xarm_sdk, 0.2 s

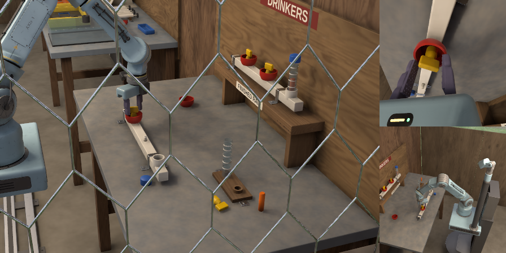R 513 110 88, 0 0 -100, 87 50 0, 44. Base. Camera 151 -1421 787, 30 84 -44, 94 -33 1
arm.set_servo_cartesian([513.1, 109.6, 88.5, -179.9, -0.1, 120.1])
arm.set_gripper_position(519)
base.move(0.0, 0.0, 0.0)

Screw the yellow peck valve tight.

arm.set_servo_cartesian([505.7, 116.6, 89.1, -179.9, 0.1, 146.4])
base.move(0.0, -0.1, 0.0)
